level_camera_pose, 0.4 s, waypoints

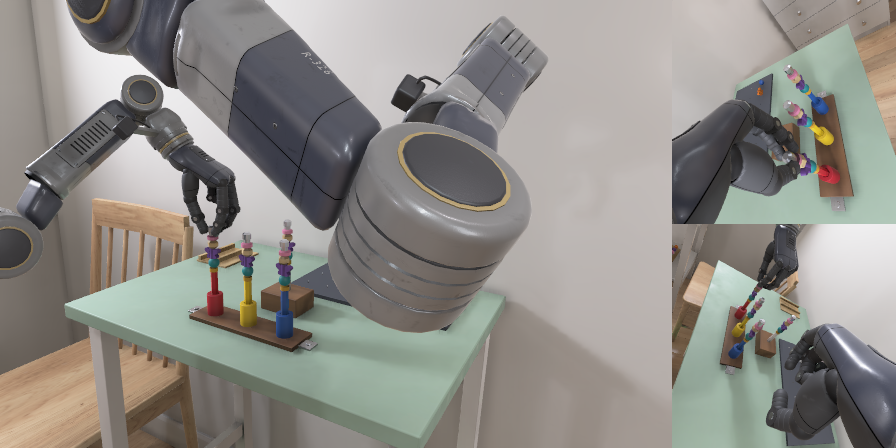R 62 150 627, -11 98 13, -63 -17 75, 14, tips 17 27 106, 17 67 108, 6 44 74, -10 40 66, -21 39 59. L -206 223 802, 3 100 -1, -99 3 16, 8, tips 17 -35 124, 25 -58 126, 7 -58 125, -10 -41 56, -22 -41 51. Base. Camera 391, 1 26 97, 100 -2 0
R515537407489598513437483575014t500500500i500500500m500500500r500500500l500500500 L448556451503600499401503516008t500500500i500500500m500500500r500500500l500500500 B500500500

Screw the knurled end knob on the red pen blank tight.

R515537406489599514437483575014 L448556450502600502418503443015t500503500i500496500m500495500
